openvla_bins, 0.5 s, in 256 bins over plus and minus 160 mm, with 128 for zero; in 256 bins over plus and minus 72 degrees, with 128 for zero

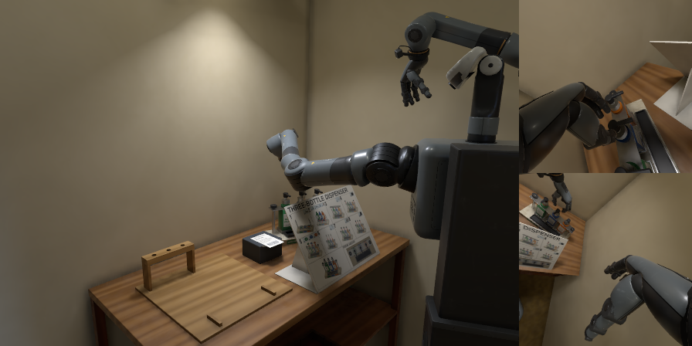R 540 -254 1225, 36 93 3, -11 1 99, 96, tips 17 -13 122, 29 106 123, 6 107 125, -18 107 121. L 185 53 1603, 9 98 17, -83 17 -53, 32, tips 16 -22 123, 26 -72 125, 6 -71 124, -13 -40 66. Base. Camera 653, -1 -97 -23

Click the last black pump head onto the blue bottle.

128 128 128 128 128 128 255 128 128 128 128 128 128 128 128 128 128 128 128 128 89 122 128 128 128 184 129 144 128 129 114 128 128 113 128 128 128 128 128 128 128
